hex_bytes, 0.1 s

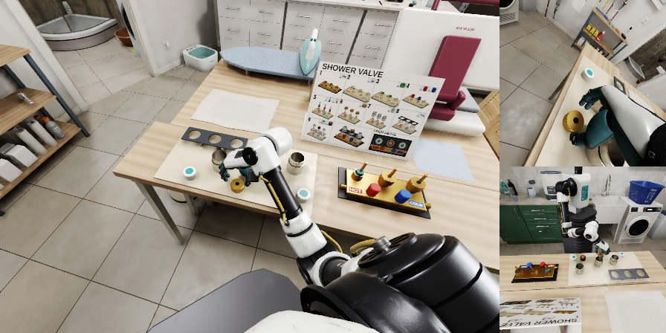R -32 577 410, 0 100 0, -93 0 36, 57, tips 15 11 124, 24 82 125, 6 83 126, -10 40 66, -22 39 59. Base. Camera 630, 2 78 63, 100 -2 0

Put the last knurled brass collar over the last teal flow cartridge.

8027F385080080080068F800800800800800800800800800800800800800800800800800800
